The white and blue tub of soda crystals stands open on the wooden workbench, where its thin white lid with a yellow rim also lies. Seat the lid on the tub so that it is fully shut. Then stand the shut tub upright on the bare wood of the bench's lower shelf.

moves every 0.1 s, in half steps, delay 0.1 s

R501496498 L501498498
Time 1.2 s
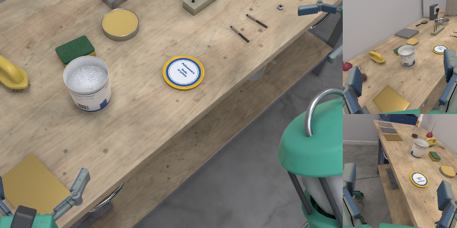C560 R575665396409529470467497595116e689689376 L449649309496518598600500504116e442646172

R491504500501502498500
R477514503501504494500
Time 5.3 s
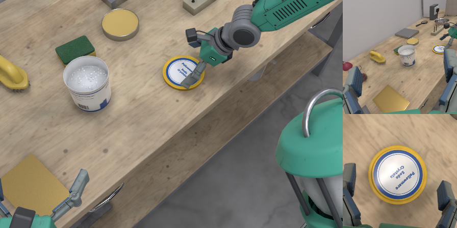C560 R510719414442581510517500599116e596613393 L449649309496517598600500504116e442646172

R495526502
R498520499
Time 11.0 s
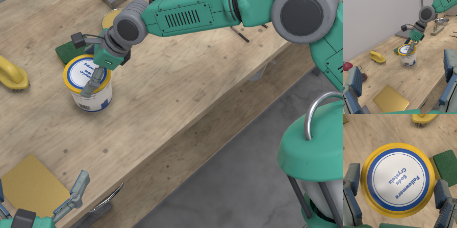C560 R449700395440580498496500600109e557624375 L449648308496517598600500504116e442645172

hold
R502518501
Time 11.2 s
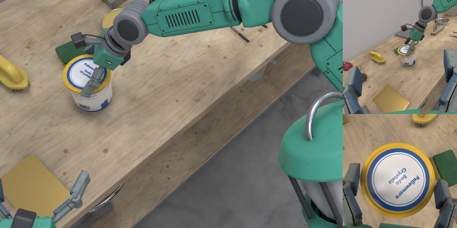C560 R449700395440580498496500600109e557624375 L449648308496517598600500504116e442645172

R504504500499500497510
R504502500
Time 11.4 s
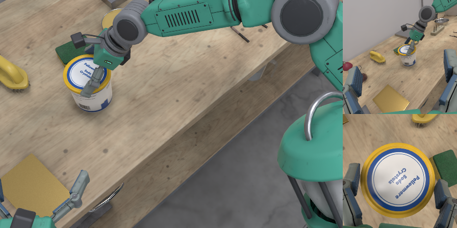C560 R449700395441581498496500600109e557624375 L449649309496518598600499504116e442645172

hold
hold
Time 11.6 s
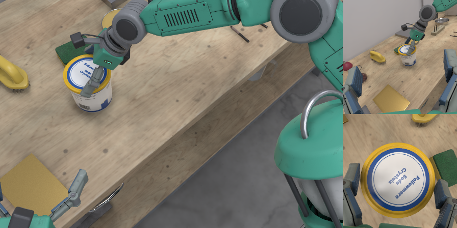C560 R449700395441581498496500600110e557623375 L449649309496518598600500504116e442645172

R503500499
hold
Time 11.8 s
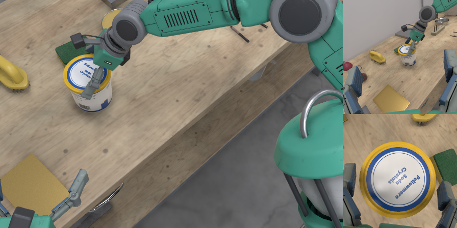C560 R449700395441581498496500600116e557623375 L449649309496518598600499504116e442645172

hold
hold
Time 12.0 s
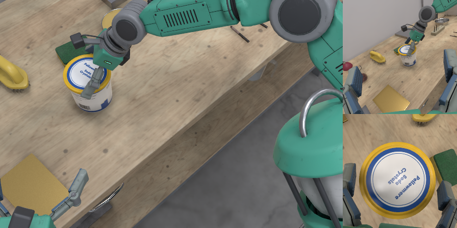C560 R449700395441581498496500600116e557623375 L449649309496517598600500504116e442645172

hold
R515496502500500509500
R527496501499500518500
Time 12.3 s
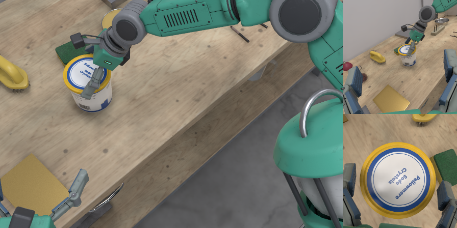C560 R449700395440580498496500600116e558623376 L449649309496517598600500504116e442645172

R537500503499500527500
R540508502500500532500
